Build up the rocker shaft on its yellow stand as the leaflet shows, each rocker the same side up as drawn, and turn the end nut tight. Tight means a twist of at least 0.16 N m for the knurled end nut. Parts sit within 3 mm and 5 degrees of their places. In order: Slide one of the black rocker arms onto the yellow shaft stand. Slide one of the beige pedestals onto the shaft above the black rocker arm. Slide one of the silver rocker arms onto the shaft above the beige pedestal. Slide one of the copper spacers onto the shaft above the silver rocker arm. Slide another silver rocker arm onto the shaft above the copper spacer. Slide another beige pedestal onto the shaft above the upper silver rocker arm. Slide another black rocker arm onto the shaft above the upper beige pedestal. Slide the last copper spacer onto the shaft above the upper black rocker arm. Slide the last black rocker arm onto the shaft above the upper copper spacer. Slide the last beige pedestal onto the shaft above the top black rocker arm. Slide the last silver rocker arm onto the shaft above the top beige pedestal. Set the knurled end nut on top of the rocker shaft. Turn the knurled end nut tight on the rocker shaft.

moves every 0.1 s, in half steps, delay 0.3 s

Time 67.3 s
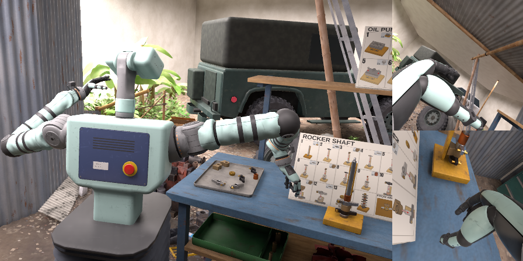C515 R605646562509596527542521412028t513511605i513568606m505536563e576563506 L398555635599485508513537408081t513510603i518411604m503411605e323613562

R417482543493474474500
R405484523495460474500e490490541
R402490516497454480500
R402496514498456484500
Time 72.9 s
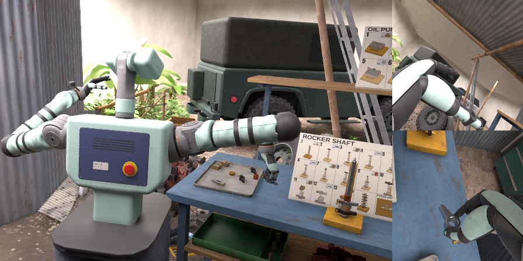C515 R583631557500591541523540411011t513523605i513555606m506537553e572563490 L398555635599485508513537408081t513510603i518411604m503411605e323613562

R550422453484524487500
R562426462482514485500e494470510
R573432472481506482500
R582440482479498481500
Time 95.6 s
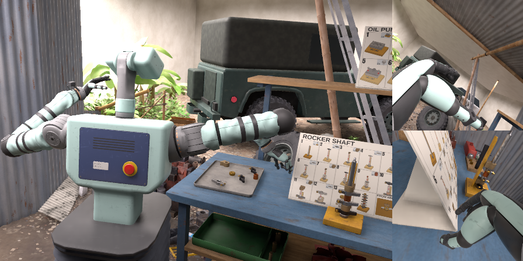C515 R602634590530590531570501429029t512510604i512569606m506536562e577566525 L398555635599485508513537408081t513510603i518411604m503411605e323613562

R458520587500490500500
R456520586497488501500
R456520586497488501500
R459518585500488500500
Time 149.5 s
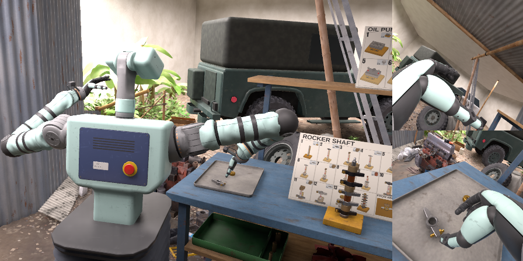C515 R543646598462592506517501599029t513511604i513568605m505537562e577564515 L398555635599485508513537408081t513510603i518411604m503411605e323613562

R499498497
hold
hold
hold
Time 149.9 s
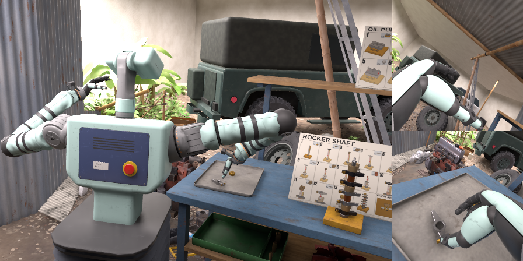C515 R540647600461592503510500600029t513511604i513568605m505537562e577565519 L398555635599485508513537408081t513510603i518411604m503411605e323613562

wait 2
R501498496
hold
R501496498
hold
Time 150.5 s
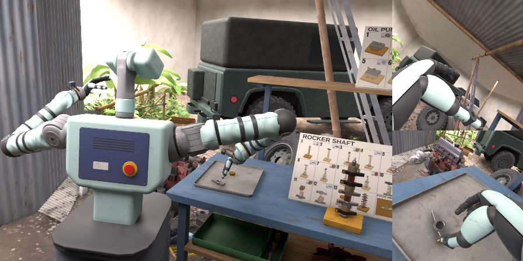C515 R540648600461592504510500600029t513511604i513568605m505537562e577565519 L398555635599485508513537408081t513510603i518411604m503411605e323614562

hold
R490506503t500505500i500495500
R481516505
R477528508
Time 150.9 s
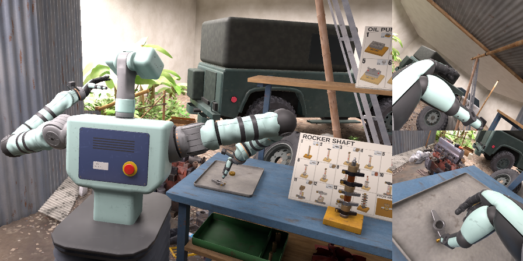C515 R540648600461592504510500600029t513511604i513568605m505537562e577565519 L398555635599485508513537408081t513510603i518411604m503411605e323614562

R478538507t499504500i499495500
R486534503t499504500i499495500
R494524500
R499512497t500504500i500495500
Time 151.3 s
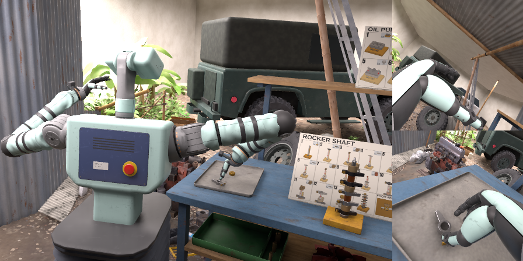C515 R536653601461592503510501600022t513515604i513563605m505537562e578570524 L398555635599485508513537408081t513510603i518411604m503411605e323613562

Rt500504500i500495500
Rt500504500i500495500
Rt500504500i500494500
Rt500501499i500497499
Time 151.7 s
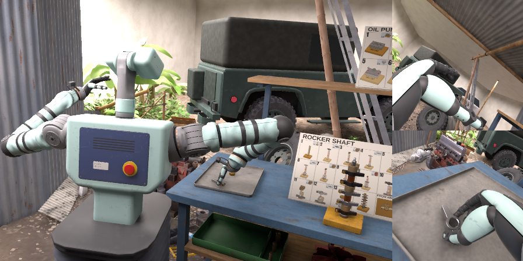C515 R535658602461592503510500600016t512519604i512559605m505537562e578573526 L398555635599485508513537408081t513510603i518411604m503411605e323613562

Rt501507499i502492498m500500499
Rt501512497i502488496m500500497
Rt501514497i502487496
Rt502515496i502486496m500500497
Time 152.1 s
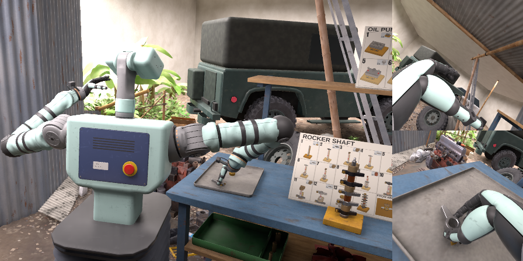C515 R535658602461592504510500600013t512520604i512555606m505537562e578573526 L398555635599485508513537408081t513510603i518411604m503411605e323613562

Rm500500497
R499496497
R499488497t501514496m500500497
R503478497
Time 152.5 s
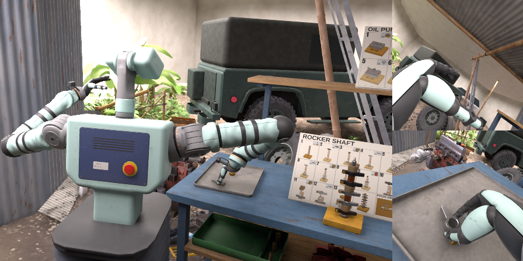C515 R535658602461592504510500600011t513522604i513554605m505537559e578573526 L398555635599485508513537408081t513510603i518411604m503411605e323613562

R511464494500504500500
R526452489498512499500m500500498
R550450481496530500500
R572452474493546502500
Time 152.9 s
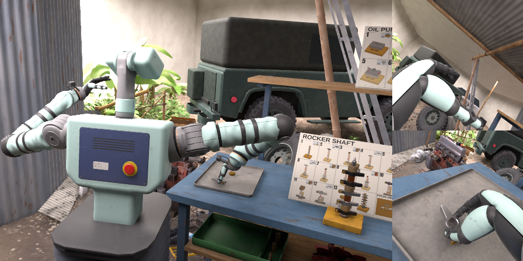C515 R536655602461592504510500599011t513522604i513554606m505537556e578571525 L398555635599485508513537408081t513510603i518411604m503411605e323613562

R585456475489554500500m500501498
R588460478487556499500
R590462479487554501500
R592462478487554501500
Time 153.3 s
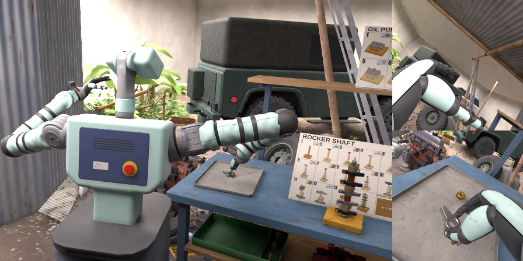C515 R549645598463592510536505593011t512522604i513555606m505537554e577565514 L398555635599485508513537408081t513510603i518411604m503411605e323614562

R595460477487556501500e494498470
R594458474489556502500
R591458469488554504500
R592456463489552506500t503513496
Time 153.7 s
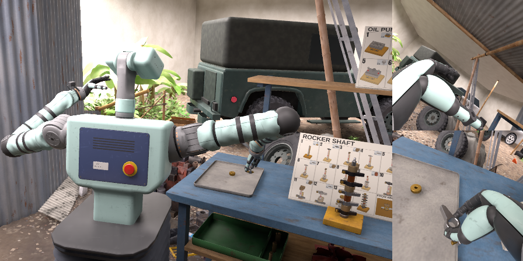C515 R569637593467593516571514569011t512522604i513555606m505538553e575561504 L398555635599485508513537408081t513510603i518411604m503411605e323614562

R589452457490552509500
R583448453490552509500
R574442447492550510500
R565436442496548511500
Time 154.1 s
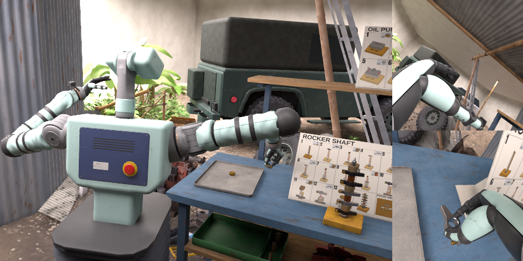C515 R592626585469593522593524528011t513522604i513555606m505538553e573560497 L398555635599485508513537408081t513510603i518411604m503411605e323614562

R556430438496548511500e493500478
R546424436496550511500
R536418439495550507500
R529414441493550502500t500513497
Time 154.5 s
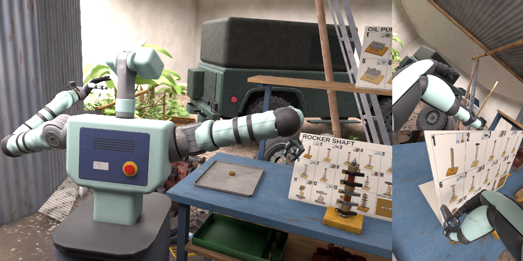C515 R607613573470591529594533492011t514522604i513555606m505538553e571559491 L398555635599485508513537408081t513510603i518411604m503411605e323614562

R526414444489552496500
R525420447487552489500
R528434449486552480500
R537454448486550475500e496488509
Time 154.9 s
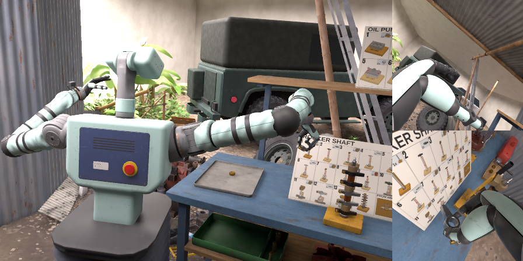C515 R615595559481592535583534455011t514522604i513554606m505538553e569556489 L398555635599485508513537408081t513510603i518411604m503411605e323614562

R550478442486546469500e498494506
R562496438487544467500e499496502
R570508435490542470500
R574516436492540476500
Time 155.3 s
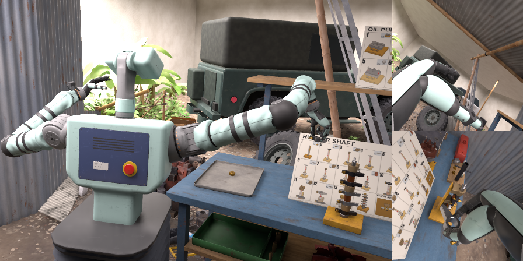C515 R623585549505595529567519428011t513522604i513554606m505538553e568553489 L398555635599485508513537408081t513510603i518411604m503411605e323614562

R571516444494540483500
R562510455496538488500
R544504470498528493500
R527500480500516496500
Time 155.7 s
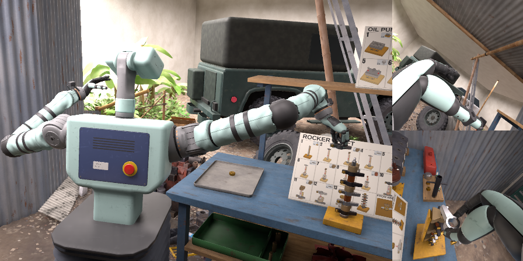C515 R639588535531594517543503410011t513522604i513554606m505538553e568553490 L398555635599485508513537408081t513510603i518411604m503411605e323614562

R511498489499508497500
R500496494499504497500
hold
R498496499
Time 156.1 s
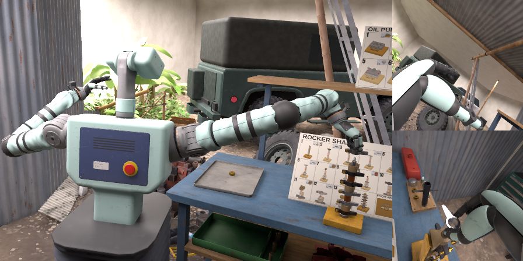C515 R648590529537592510525501403011t513522604i513554606m505538553e571554496 L398555635599485508513537408081t513510603i518411604m503411605e323614562

hold
R498502499496498499500
R497510497493498495500
R495514496495500496500
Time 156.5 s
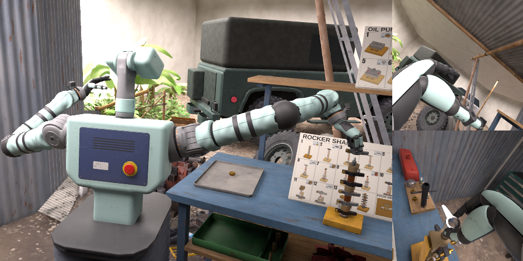C515 R648590529538592510524500403011t513522604i513554606m505538553e571555497 L398555635599485508513537408081t513510603i518411604m503411605e323614562

R497518497496500499500
R499518497
R497518497
R496518499
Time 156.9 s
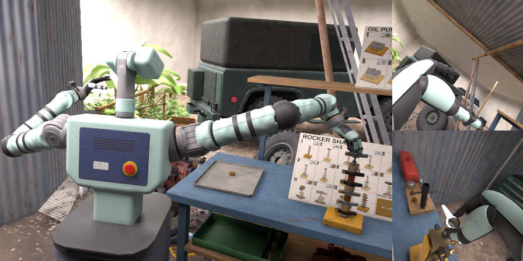C515 R648594529540592506525495403011t513522604i513554606m505538553e572555497 L398555635599485508513537408081t513510603i518411604m503411605e323614562

R499518497
R499514497
R496510499
hold
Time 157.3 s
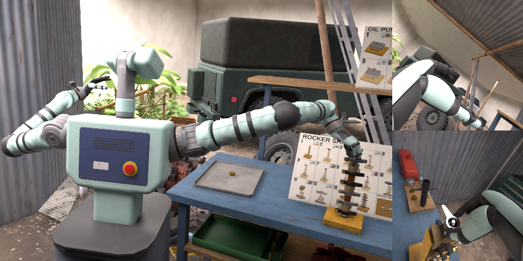C515 R648598529540592506525495403011t513522604i513554606m505538553e572555497 L398555635599485508513537408081t513510603i518411604m503411605e323614562

hold
hold
hold
hold
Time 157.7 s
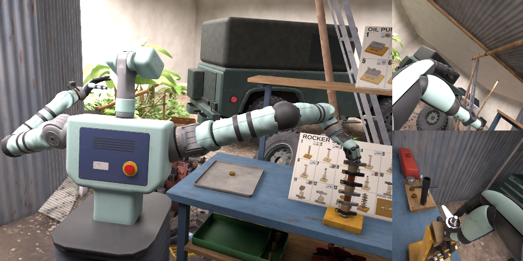C515 R648600529540592506525495403011t513522604i513554606m505538553e572555497 L398555635599485508513537408081t513510603i518411604m503411605e323614562

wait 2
Rt501507499i501493498
R498498499t500501500i500499500
Rt500499500i500501500
Rt500498500i500501500
Rt500498500i500502500
Rt500497500i500502500
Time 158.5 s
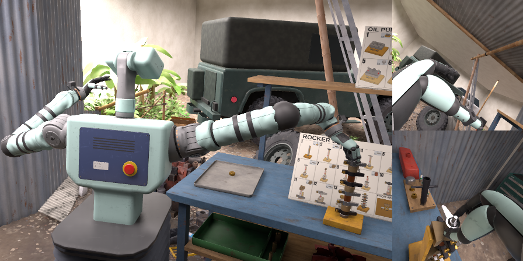C515 R648600529540592506525495403013t513521605i513556606m505538553e572555497 L398555635599485508513537408081t513510603i518411604m503411605e323614562

R497492497t500492500i500510499m500499504
R494484498t500488500i500513499m500500505
R484474496t500491500m500500505
R469470497m500500505
R447478510499492502500m500499504
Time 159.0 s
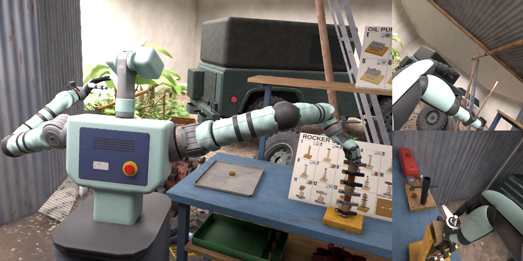C515 R648600529539592506525495403018t513518605i513560606m505538553e572555497 L398555635599485508513537408081t513510603i518411604m503411605e323614562

R430492526499482504500m500499504
R426512547497472507500
R432528564498462512500
R438536572497458514500e507512505
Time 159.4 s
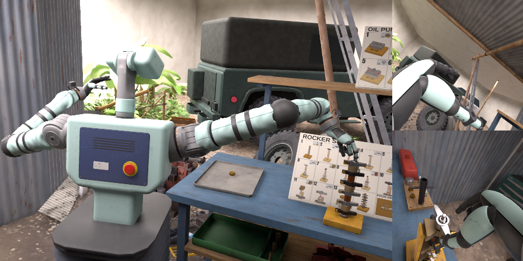C515 R641596530539592507528495404032t513509605i513570605m505537560e569552493 L398555635599485508513537408081t513510603i518411604m503411605e323614562

R440536573495458513500i500499500
R438536572495456513500
R436536572493456512500
R436536572493456512500
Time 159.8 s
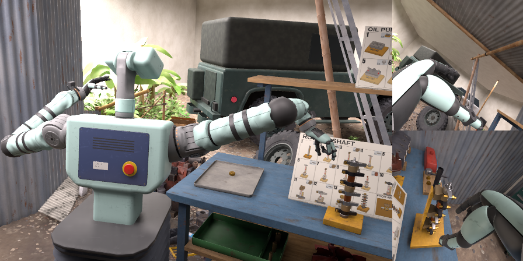C515 R626601543530594513552495415032t513508605i513571605m505536562e568552491 L398555635599485508513537408081t513510603i518411604m503411605e323614562

R438536572494458510500
R438536572492458510500
R438536572490456509500
R438536572491456507500
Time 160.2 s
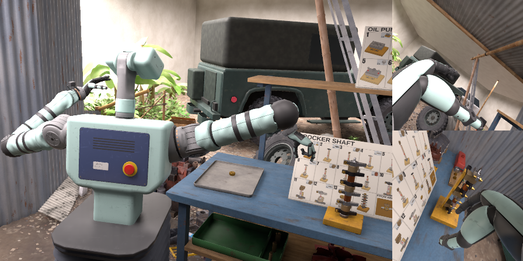C515 R610611562516598516580497440032t513508605i513570605m505536562e572555498 L398555635599485508513537408081t513510603i518411604m503411605e323613562

R438536572491458507500
R438536572490458505500
R438536572490458505500
R437536574490458505500
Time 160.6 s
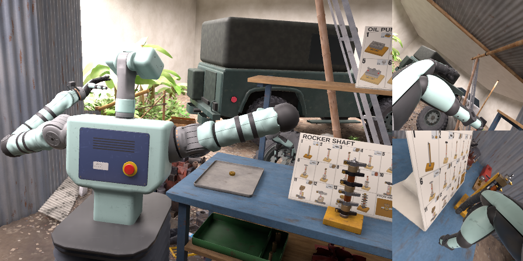C515 R597619576507599512594498466032t513508605i513570605m505536562e575559506 L398555635599485508513537408081t513510603i518411604m503411605e323613562

R437534574490460503500e502530574
R436534572493470502500
R436534572497484501500
R436536572500492500500
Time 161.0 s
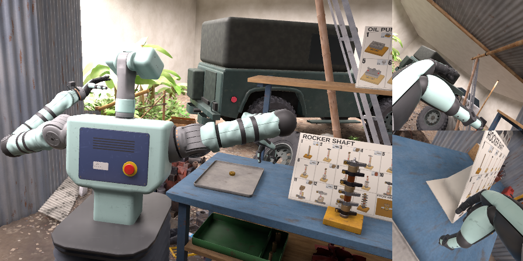C515 R583627593500600504600500498032t513508605i513570605m505536562e578567521 L398555635599485508513537408081t513510603i518411604m503411605e323613562

R436536572
R437536570e462522593
R439534569e455512590
R444530562e452506580
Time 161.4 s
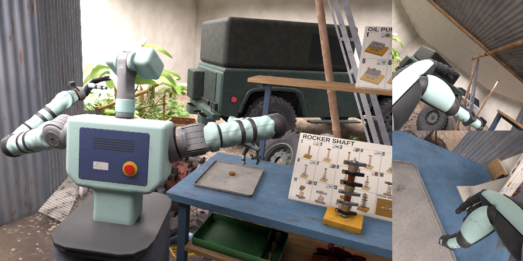C515 R569636610500600499599501513032t513508605i513570605m505536562e575574540 L398555635599485508513537408081t513510603i518411604m503411605e323613562

R452526552e452500569
R467514535e466500545
R482508519e480504524
R493502508
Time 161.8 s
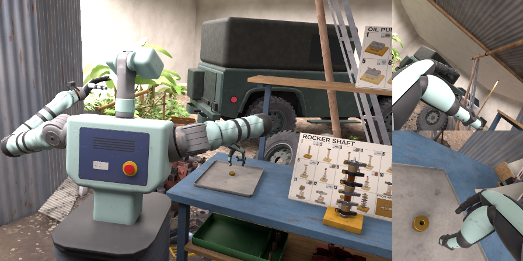C515 R554645627500600499599500513032t513508605i513570605m505536562e563577563 L398555635599485508513537408081t513510603i518411604m503411605e323613562

hold
hold
hold
hold
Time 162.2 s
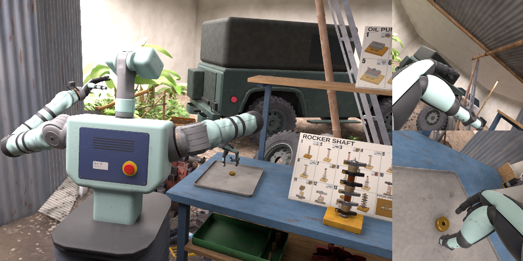C515 R550647631500600500599500513032t513508605i513570605m505536562e560577566 L397555635599485508513537408081t513510603i518411604m503411605e323613562

hold
R501498496
R503498497
hold
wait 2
